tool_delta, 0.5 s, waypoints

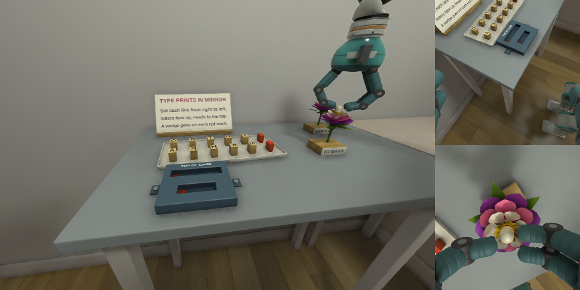R 301 92 388, -1 100 0, 91 0 -41, 18, tips 0 -18 129, 12 17 130, -12 17 130. L -299 -32 84, 57 67 47, 58 7 -81, 126, tips 0 75 145, 12 -74 147, -12 -74 147. Base. Head -17 26. Camera 209, 0 44 90, 100 0 0

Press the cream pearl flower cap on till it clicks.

R500500502500500500491t500504500i500495500m500495500 L500500500
